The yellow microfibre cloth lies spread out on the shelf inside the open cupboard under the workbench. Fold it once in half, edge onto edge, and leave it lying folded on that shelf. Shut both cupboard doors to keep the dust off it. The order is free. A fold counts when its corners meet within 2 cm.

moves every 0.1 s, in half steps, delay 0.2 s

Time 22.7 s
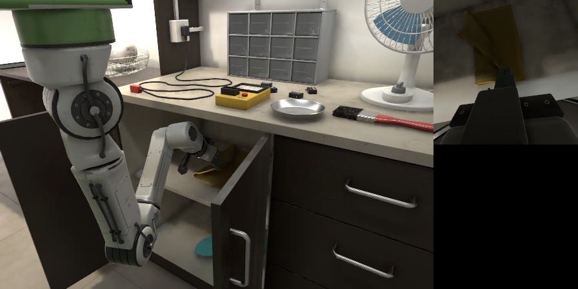C525 R499626482543572555579500438002e444628385

R519542487497504504500
R513550494495502503500
R507550497495500503500
R505546497
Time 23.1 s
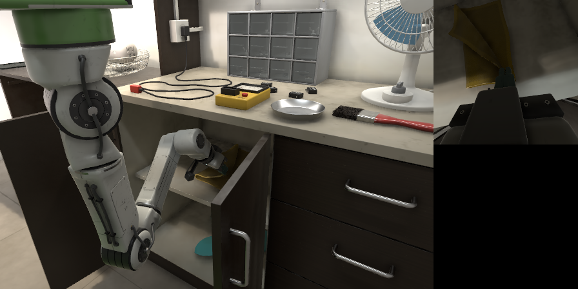C525 R504634480543574552577500436002e442628383

R505540497497500504500
R504534499495500503500
R502524498
R502514498
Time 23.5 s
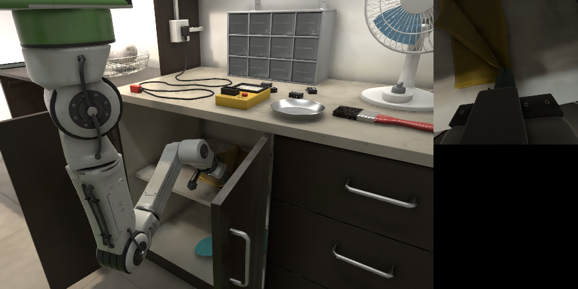C525 R505643479541576550577500437002e441628382

R500506498
R500502500
hold
hold
